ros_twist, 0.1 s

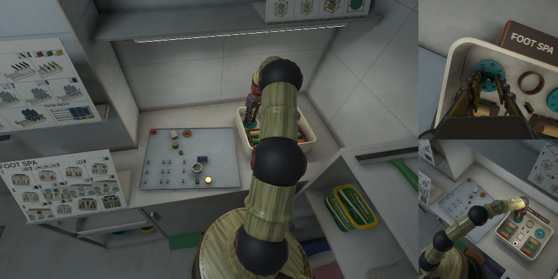R 556 -472 889, 0 0 -100, -6 -100 0, 30. Base. Camera 41 145 1738, 50 -32 -81, -54 -84 0

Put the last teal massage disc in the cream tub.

twist: {linear: {x: 0.000, y: 0.000, z: 0.000}, angular: {x: 0.00, y: 0.00, z: 0.00}}
gripper: {position: 0.041}
cmd_vel: {linear: {x: 0.000, y: 0.000}, angular: {z: 0.00}}
